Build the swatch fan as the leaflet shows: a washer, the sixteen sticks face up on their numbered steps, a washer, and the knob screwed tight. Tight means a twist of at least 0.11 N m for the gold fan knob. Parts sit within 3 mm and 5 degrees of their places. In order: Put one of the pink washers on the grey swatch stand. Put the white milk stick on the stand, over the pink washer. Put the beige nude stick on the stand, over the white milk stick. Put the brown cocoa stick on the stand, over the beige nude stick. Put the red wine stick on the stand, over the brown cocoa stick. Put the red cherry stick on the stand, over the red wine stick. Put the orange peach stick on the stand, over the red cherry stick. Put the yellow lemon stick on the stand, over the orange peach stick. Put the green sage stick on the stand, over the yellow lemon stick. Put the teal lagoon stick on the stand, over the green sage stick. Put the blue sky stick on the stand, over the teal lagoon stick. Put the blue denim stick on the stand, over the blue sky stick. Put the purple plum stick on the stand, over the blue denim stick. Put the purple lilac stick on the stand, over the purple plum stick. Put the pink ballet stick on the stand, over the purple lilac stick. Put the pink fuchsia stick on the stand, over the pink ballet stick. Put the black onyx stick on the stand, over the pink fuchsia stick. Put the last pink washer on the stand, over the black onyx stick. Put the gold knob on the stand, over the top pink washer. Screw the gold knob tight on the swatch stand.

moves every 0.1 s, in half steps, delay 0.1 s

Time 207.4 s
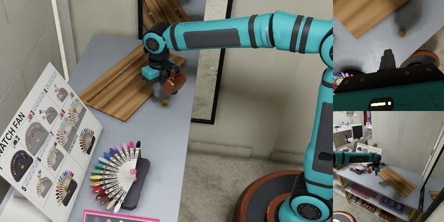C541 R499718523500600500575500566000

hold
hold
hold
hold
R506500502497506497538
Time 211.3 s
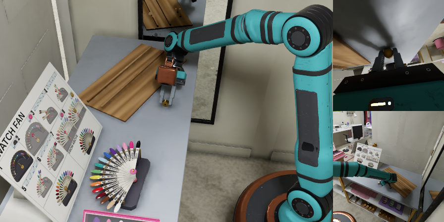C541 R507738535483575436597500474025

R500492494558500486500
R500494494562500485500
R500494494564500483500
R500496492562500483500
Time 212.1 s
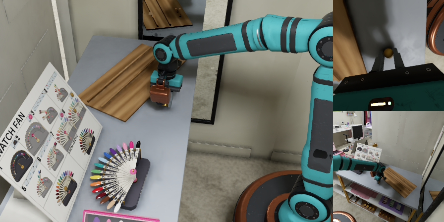C541 R507738533501600501597499474025

R500500494552500486500
R499500496539500490500
R499500496525500493500
R501500498514500496500
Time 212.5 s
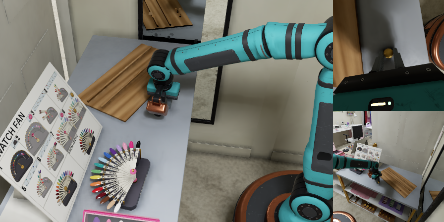C541 R506738532508596527597500474025

R501498498506500498513
hold
R502498499
hold
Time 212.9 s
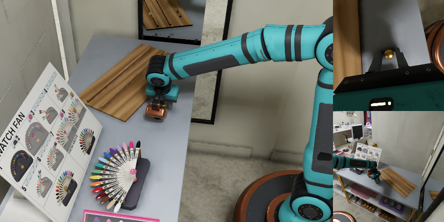C541 R506739532509594533597500474038

R502498499498500501500
R503500497486500504500
R503500495475500507500
R500500494462500512500
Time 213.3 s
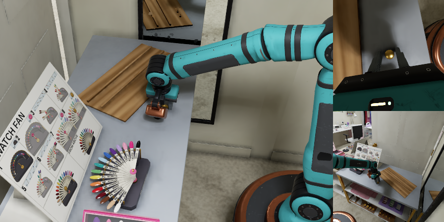C541 R506739532509595531597499474038

R498500492458500513500
R498500494459500511500
R500500494467500509500
R501498496479500506500
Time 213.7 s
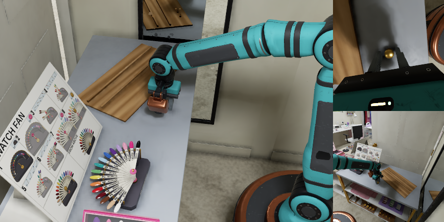C541 R506739531503600509597500474038

hold
hold
hold
hold
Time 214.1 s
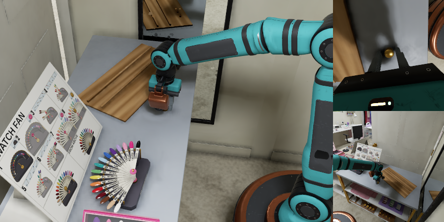C541 R506739531500600500597500475038

hold
R504498499500490500500
R503498497500480500500
R503498497500472500500
R503498497500472500500
hold
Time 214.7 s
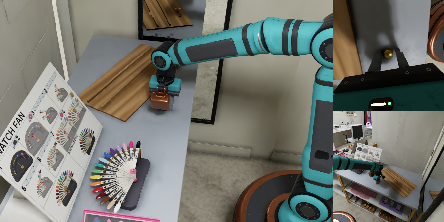C541 R506740530500600500599500483038

R502498498500490500462
R502498498
hold
hold
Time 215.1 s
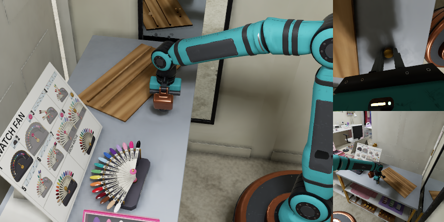C541 R506740530500600500600500492025

R502496500
R502484500
R502466500
R502434496500498500500
R499408490500494500500
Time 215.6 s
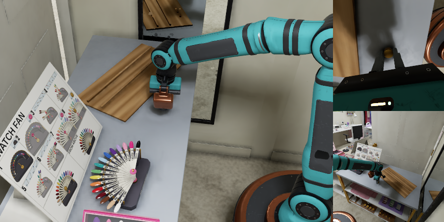C541 R506738530500600500600500492025

R494398470500484500500
R488404447500472500500
R477432411500454500500
R471460384500436500500
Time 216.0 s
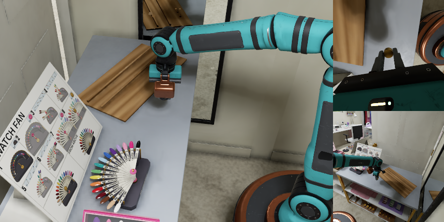C541 R505721525500600500600500502025

R464482366500424500500
R464492358500416500500
R462498354498414499500
R463498355497412501500
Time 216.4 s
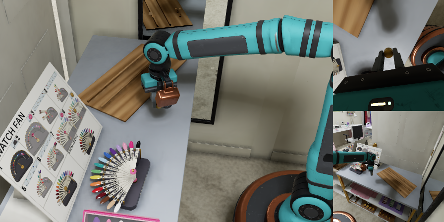C541 R500718506501600501592499539025

R463500353497412501500
R464498354499412502500
R464498354499412501500
R463498354498416501500
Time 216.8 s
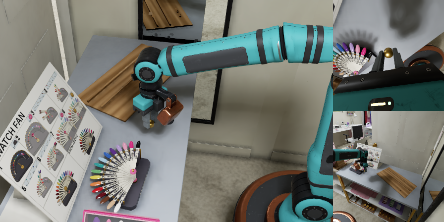C541 R493718482500600501561499579025

R464500356497426499500
R463500359499438498500
R468500376499456498500
R474502397498474500500
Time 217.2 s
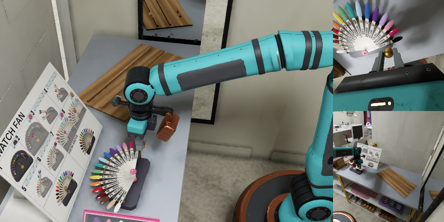C541 R487718458500600501521499598025

R481504426498488500500
R486508449
R493512471
R499510484
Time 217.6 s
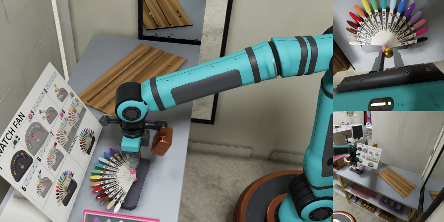C541 R482719442501600501509499600025

R501506494
R502502498
hold
hold
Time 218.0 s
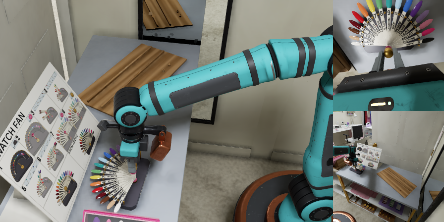C541 R482720441501600500509500600025

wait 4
R502498502
hold
hold
R500498502500500502500
R500500502
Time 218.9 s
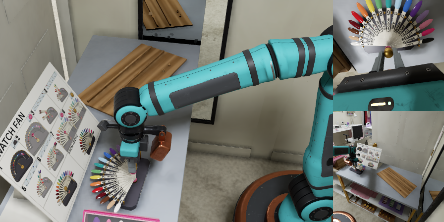C541 R482721441501600500509500600025

R502504502
R502508500
R502512500
R502512500
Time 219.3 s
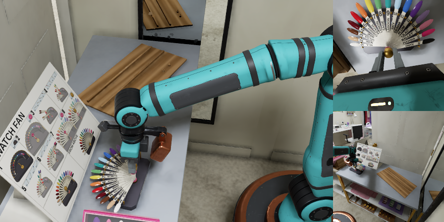C541 R482722441500600500509500600025

hold
R502506502
hold
hold
R502500502500544500500
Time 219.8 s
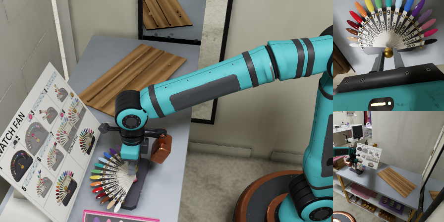C541 R482723441500600500509500600025

R502500502500590500500
R502500502500626500500
R501500502500636500500
R501500502500638500500
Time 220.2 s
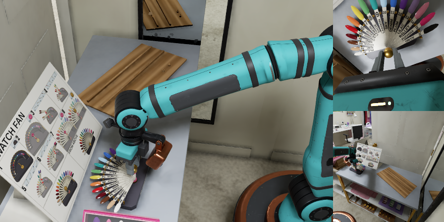C541 R482723441500600500546500589025

R501500502500638500500
R502500501500640500500
R501500503500640500500
R501500502500640500500
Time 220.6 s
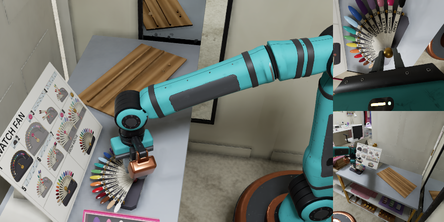C541 R482723441500600500596500528025

R502500502500638500500
R502500502500638500500
R503500501500638500500
R501500502500640500500
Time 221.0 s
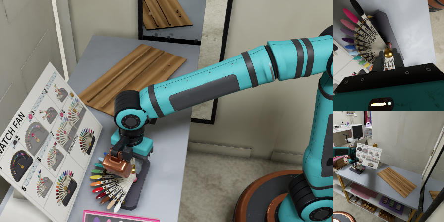C541 R482723441500600500586500450025

R501500501500640500500
R502500501500640500500
R502500501500638500500
R501500502500638500500
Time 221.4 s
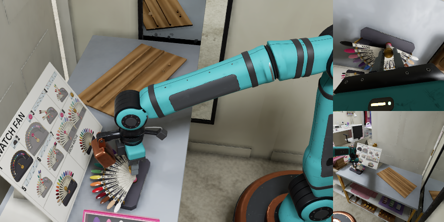C541 R482723441500600500523500403025

R502500502500638500500
R502500502500640500500
R501500502502640499500
R501500502500638500500
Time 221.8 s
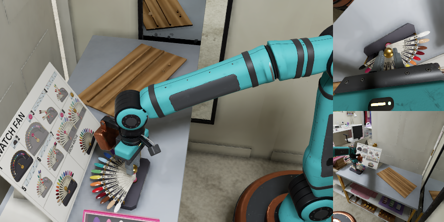C541 R482723441500600500445499416025

R501500501500638500500
R502500501500638500500
R502500501500638500500
R502500502500638500500
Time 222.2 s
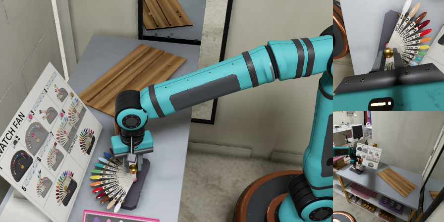C541 R482723441500600500402500482025

R502500502500638500500
R500500502500640500500
R501500502500640500500
R501500502499626498500
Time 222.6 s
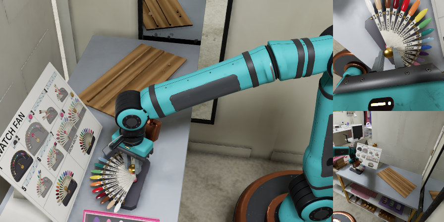C541 R482724441499600500419499559025

R501500501500596500500
R501500503500562500500
R501500503500532500500
hold
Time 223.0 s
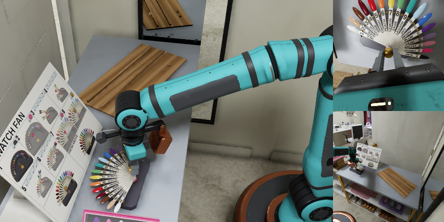C541 R482724441500600500468500595025

hold
hold
R501500502500500500510
R501500502500500500508
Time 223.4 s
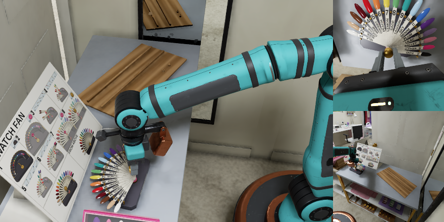C541 R482724441500600500474500597025

hold
hold
R502498499500494500500
R502498499500458500500
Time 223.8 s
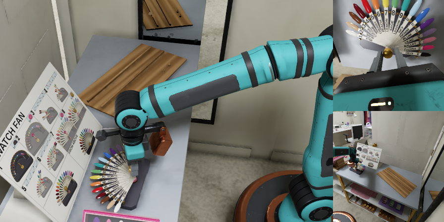C541 R482724442500600500474500596033

R502496499500414500500
R502496501500378500500
R502496501500364500500
R502498501500360500500
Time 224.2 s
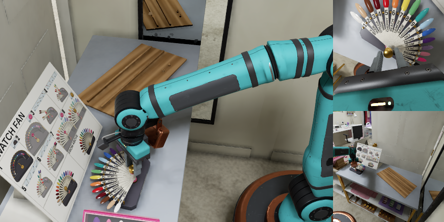C541 R482724441500600500432500573033

R502498499500360500500
R502498499501360502500
R502498499501360502500
R502498500500360502500
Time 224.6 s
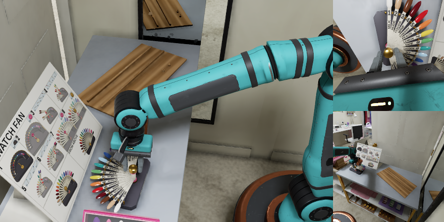C541 R482724441500600500401500489033

R502498500500360500500
R502498501500360500500
R502496501500360500500
R501496501500360500500
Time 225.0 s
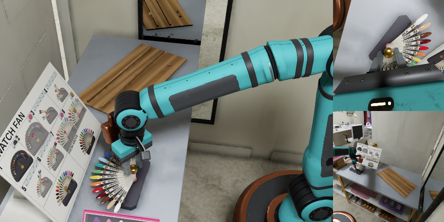C541 R482724441500600500432500426033

R503496500500360500500
R502498499500360500500
R502498500500360500500
R500498500500360500500
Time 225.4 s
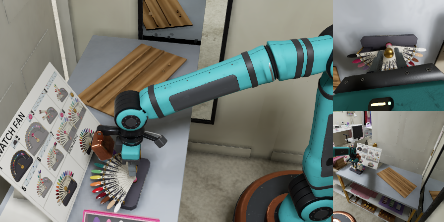C541 R482724441500600500508500400033

R502498500500360500500
R502498501498360499500
R502498501498360499500
R501498501500360500500
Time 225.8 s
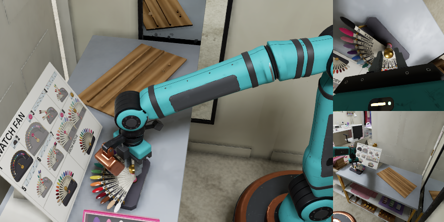C541 R482724441500600500579500438033

R500498500500360500500
R502498499500360500500
R502498500500360500500
R502498500500360500500
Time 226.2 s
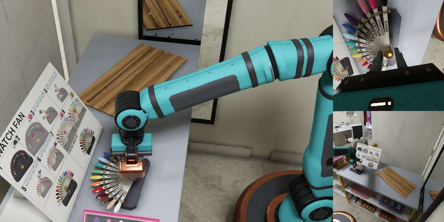C541 R482724441500600500599500516033

R502496501500360500500
R502496501500362500500
R500498500500380500500
R502498499500408500500
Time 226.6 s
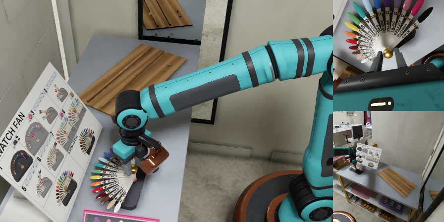C541 R482724442499600500556500583033

R502498499502444499500
R502498499502474499467
R502498499500492500500
hold
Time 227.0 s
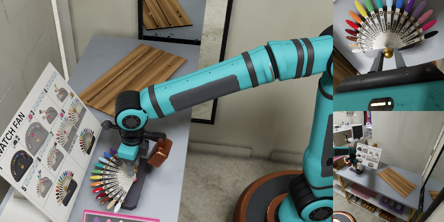C541 R482724441500600500526500597025

hold
hold
R502498501500528500500
R502498501500574500500
R502498501500614500500
